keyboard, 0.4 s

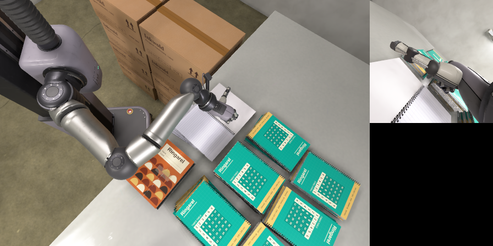R 177 635 251, 34 94 -1, 81 -30 -50, 25, tips 99 7 51, 17 57 105, 4 34 54, -8 31 49. Camera 1575, 2 94 34, 100 -3 0

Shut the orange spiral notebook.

> a7 f22 s33 k8 q3 l1
